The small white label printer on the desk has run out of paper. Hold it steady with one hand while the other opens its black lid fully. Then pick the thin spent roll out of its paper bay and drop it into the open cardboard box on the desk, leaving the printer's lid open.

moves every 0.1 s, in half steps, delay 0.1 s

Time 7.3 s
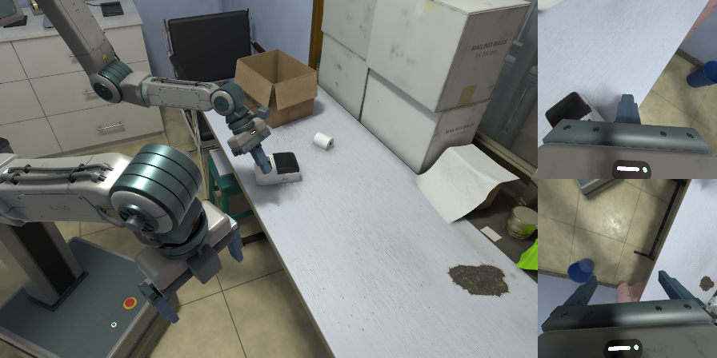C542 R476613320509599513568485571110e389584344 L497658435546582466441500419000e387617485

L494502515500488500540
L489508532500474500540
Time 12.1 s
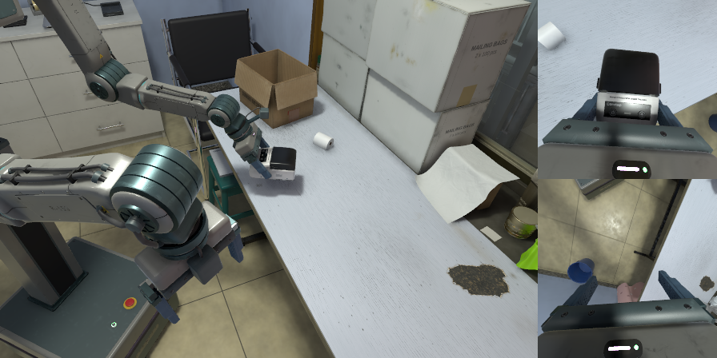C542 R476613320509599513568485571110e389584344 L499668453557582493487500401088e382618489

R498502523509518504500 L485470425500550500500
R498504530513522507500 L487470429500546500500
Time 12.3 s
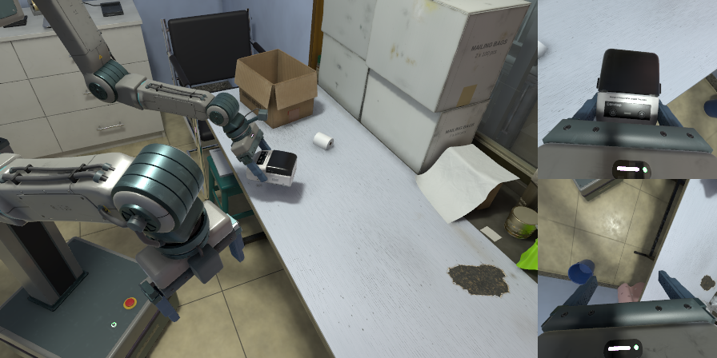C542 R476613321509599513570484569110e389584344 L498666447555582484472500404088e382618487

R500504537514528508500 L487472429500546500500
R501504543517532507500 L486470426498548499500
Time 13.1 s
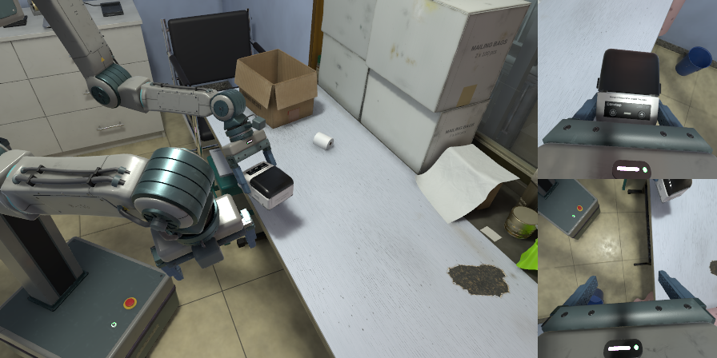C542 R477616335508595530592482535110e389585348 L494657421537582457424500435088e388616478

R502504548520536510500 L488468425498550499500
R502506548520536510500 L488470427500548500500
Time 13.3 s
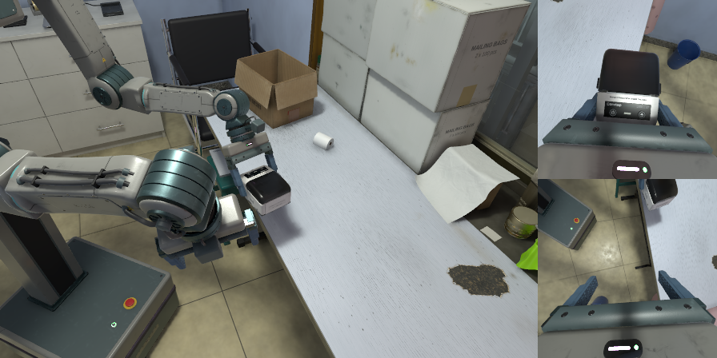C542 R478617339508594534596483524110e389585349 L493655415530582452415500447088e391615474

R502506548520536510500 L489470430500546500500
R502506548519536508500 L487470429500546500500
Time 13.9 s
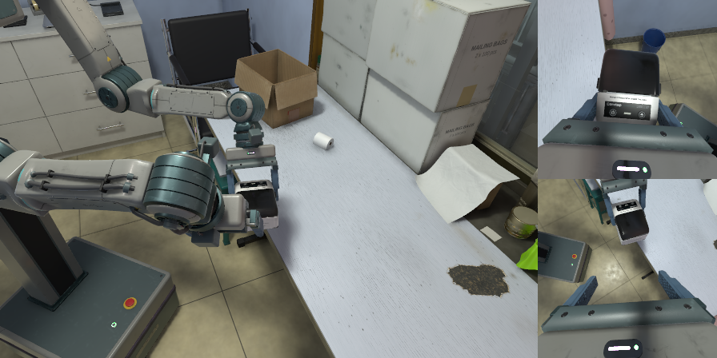C542 R480619351514588546599490489110e387589354 L490649395507582444401500488088e402610461

R504504540516530509500 L486468423500550500500
R501502533514526508500 L485464418500554500500
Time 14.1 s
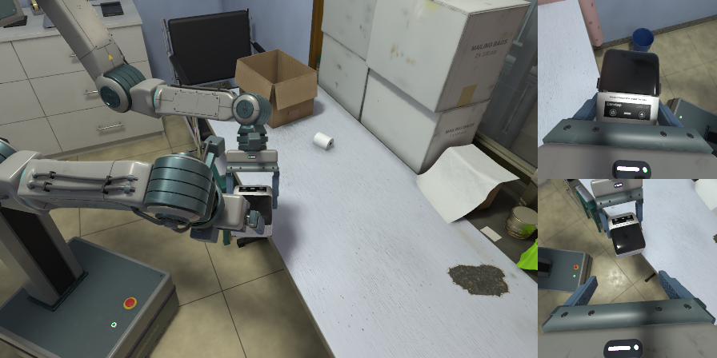C542 R480620355517585549597493478110e386591356 L489646389498582443400500503088e406606456

R501500526511522505500 L487466422500550500500
R500500520508516503500 L488472437500542500500
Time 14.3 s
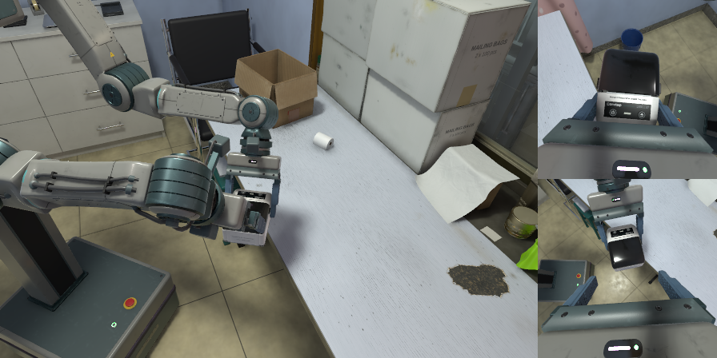C542 R481621358519584551595497469110e385592357 L488644382489582444402500519088e410602450

L491480461
R497498508502504501500 L494488484498512499500
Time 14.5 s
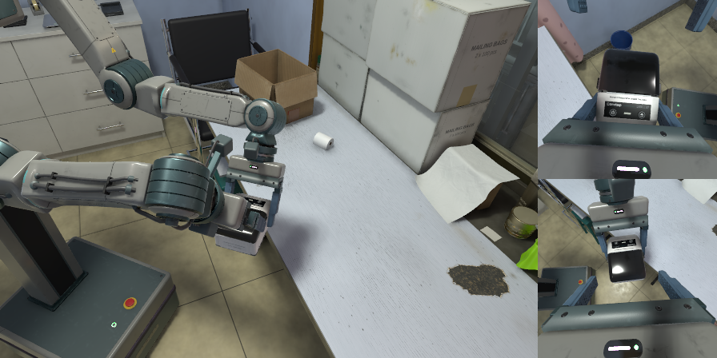C542 R481621360521582553593499464110e384592358 L487642376482582446405500533088e414597445

hold
hold
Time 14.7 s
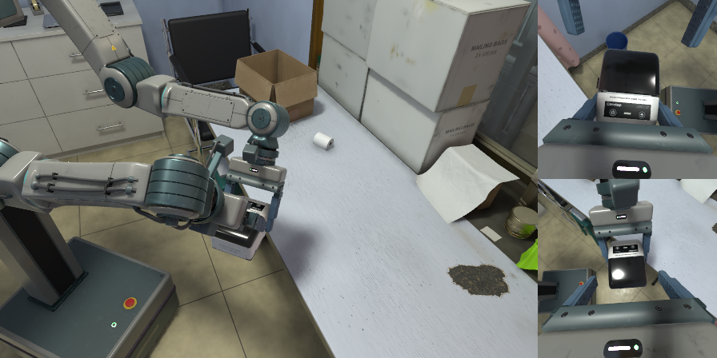C542 R481621361521582553593500463110e384593359 L486641374479582447407500537088e416596443

hold
hold
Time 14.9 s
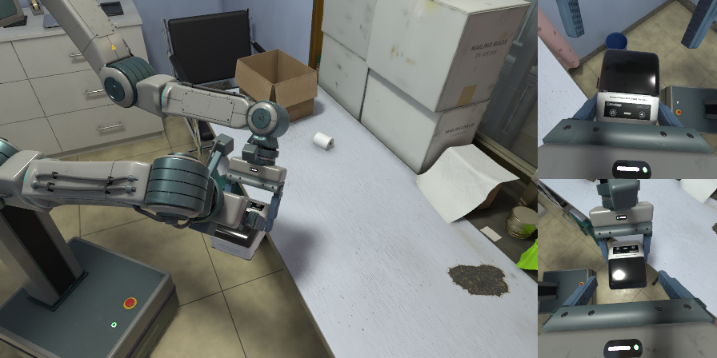C542 R481621361521582553593500462110e384593359 L486641374479582447407501538088e416595443

hold
hold
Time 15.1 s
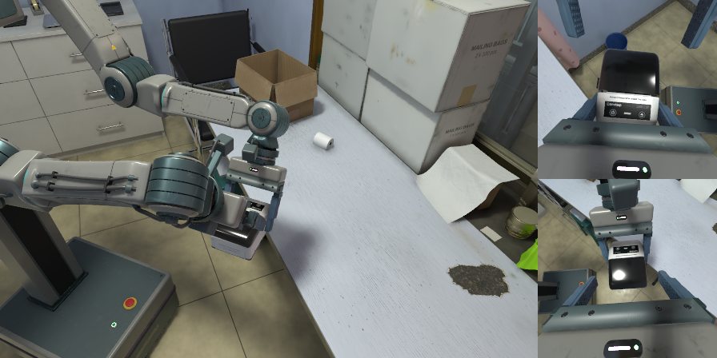C542 R481621361521582553593500462110e384593359 L486641374479582447407501538088e416595443

R496494499
R494494501
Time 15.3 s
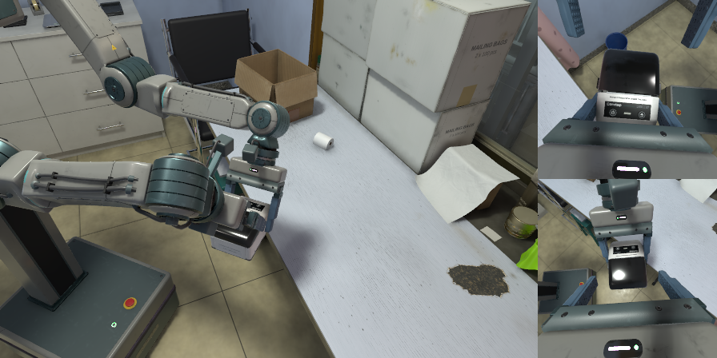C542 R481621361521582553593500462110e384593359 L486641374479582447407501538088e416595443

L497496500
hold
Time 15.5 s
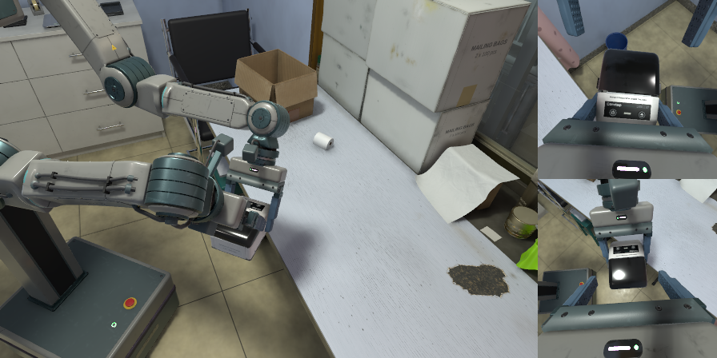C542 R481621361521582553593500462110e384593359 L486641374479582447407501538088e416595443

hold
hold
hold
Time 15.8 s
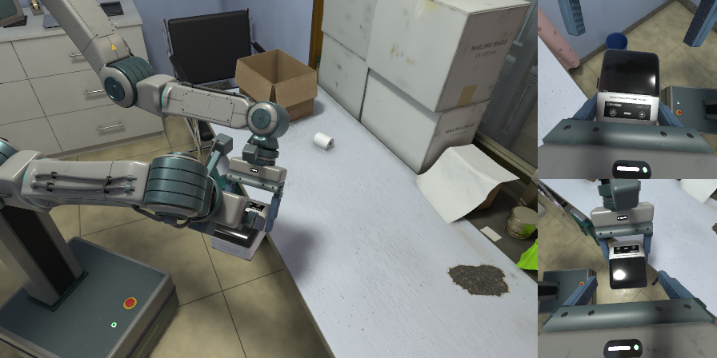C542 R481621361521582553593500462110e384593359 L486641373479582447407501538088e416595443

R501516513
R507536525501500498500
R512558541
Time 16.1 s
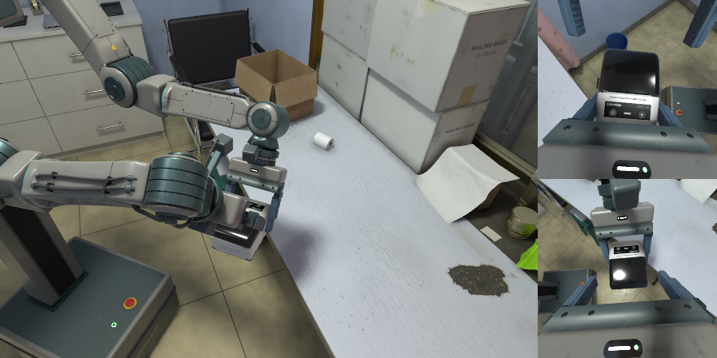C542 R481621361521582553593500462110e384593359 L486641373479582447407501538088e416595443

R516568546
R515564545
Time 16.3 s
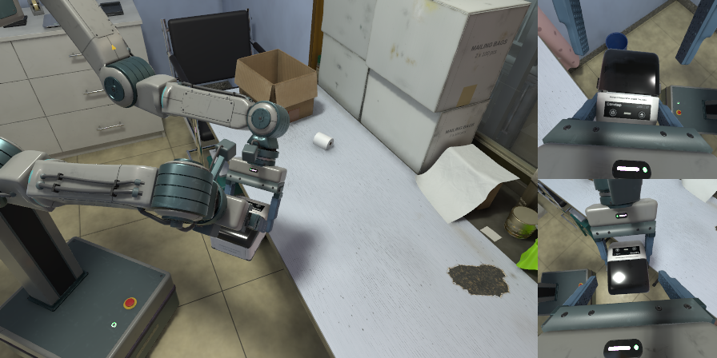C542 R482626364522582553593500462110e384593361 L486641373479582447407501538088e416595443

R510550534498500499460
R506526519498500499460
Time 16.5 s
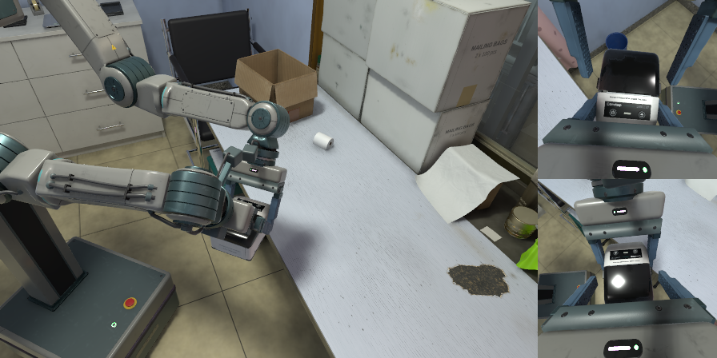C542 R484633368522582554593500463110e384593363 L486641373479582447407501538088e416595443

R500508507500502500460
hold
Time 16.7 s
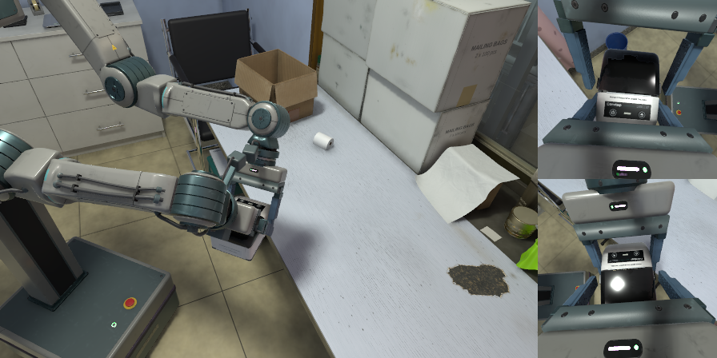C542 R485636371522582553593500463110e384593364 L486641374479582447407501538088e416595443

R496496499500500500460
R497496500500500500460
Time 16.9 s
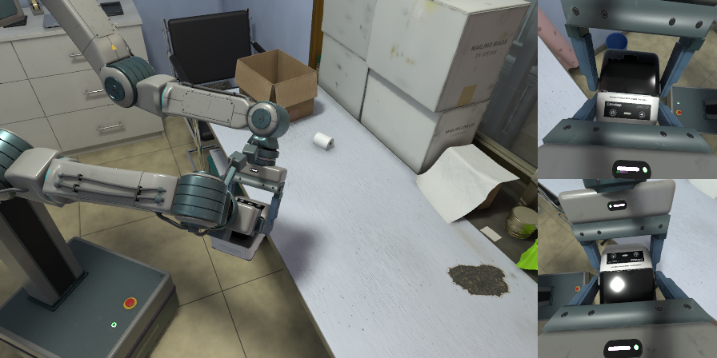C542 R485636371522582553593500462093e385593364 L486641373479582447407501538088e416595443

R497496500500500500490
R497496500500500500490
R497496500501500498490
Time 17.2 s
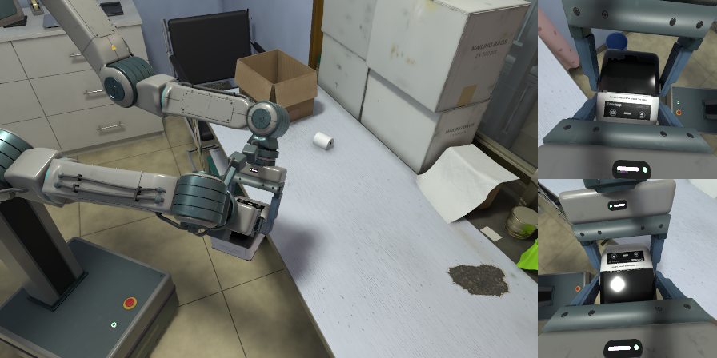C542 R485636371522582553593500462093e385593364 L486641373479582447407501537088e416595443

hold
hold
L497496500499500502500
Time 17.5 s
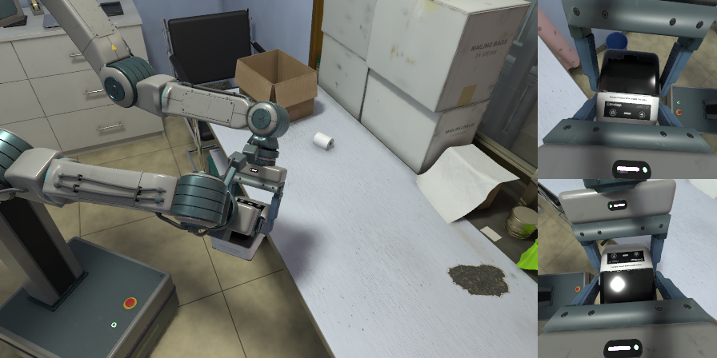C542 R485636371522582553593500462093e384593364 L486641373479582447407501537088e416595443

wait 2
L498494503
hold
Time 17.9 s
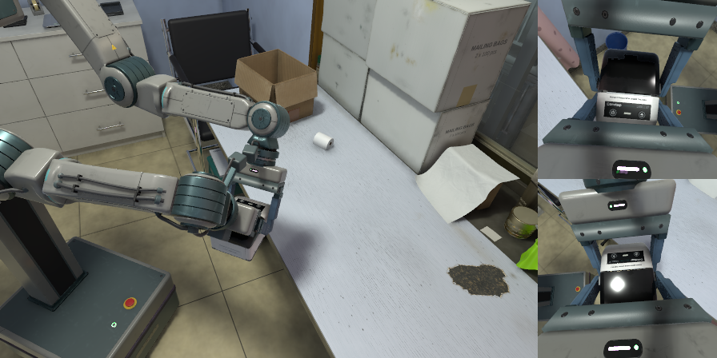C542 R485636371522582553593500462093e385593364 L486641373479582447407501538088e416595443

hold
R497492500505500496500
R497488500512500494500
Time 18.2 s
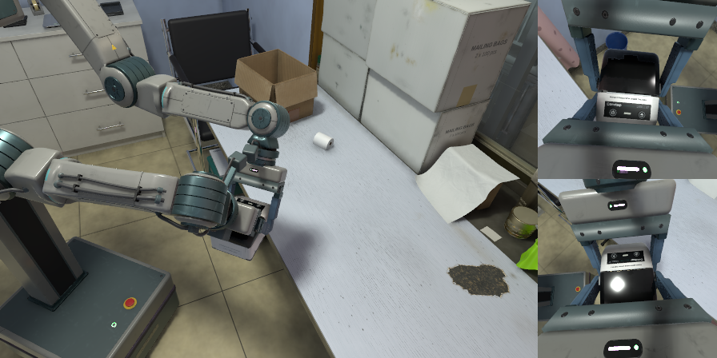C542 R485636371522582553593500462093e385593364 L486641374479582447407501537088e416595443

R497482498523500489500 L497496500
R497474498532500486500
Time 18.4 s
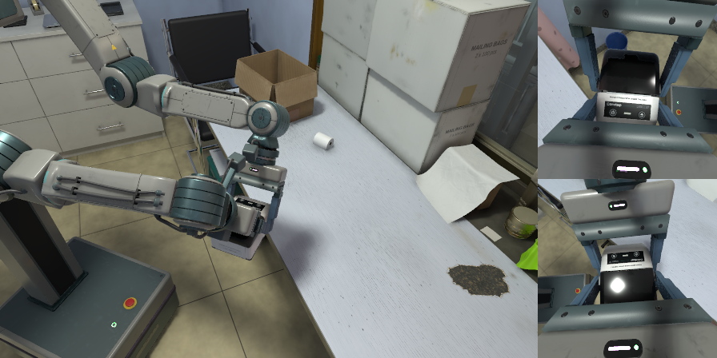C542 R485636371523580556592500462093e384593364 L486641374479582447407501538088e416595443

R495466494539500484500
R494458491543500481500
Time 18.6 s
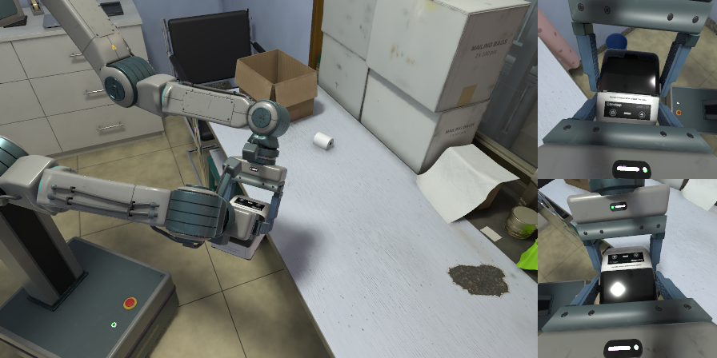C542 R485635371526573563592500462093e383594361 L486640373479582447407501538088e416595443

R490456483539500484500
R487454476536500484500
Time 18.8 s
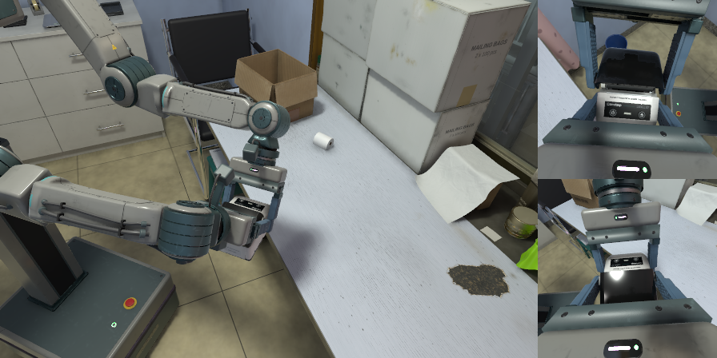C542 R485631370530562573592500462093e381595358 L486641373478581446407500538088e416595443

R485456470535500486500
R483460466535500486500
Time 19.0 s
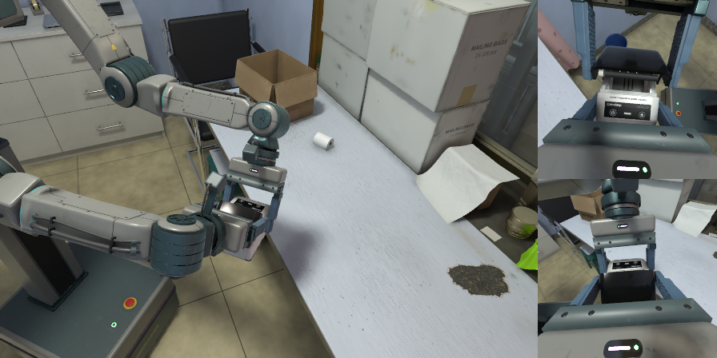C542 R484628369533552579592500462094e380596355 L486641373478582446407500538088e416595443

R481466462535498486500
R480472459535498486500
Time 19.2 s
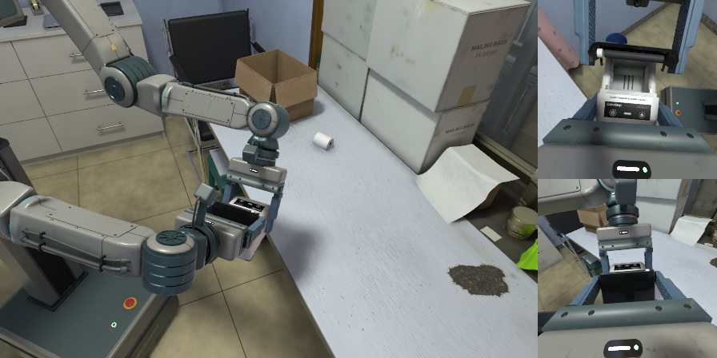C542 R483625366535542584592500462094e378596351 L486641373479582447407500537088e416595443

R480478459534498487500
R480484459531500488500
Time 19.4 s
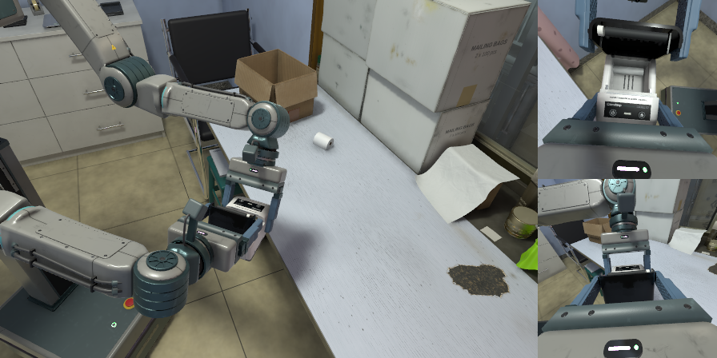C542 R482623363536531588592500462094e377596347 L486641373479582447407500537088e416595443

R483490466527500490500
R485494470521500491500
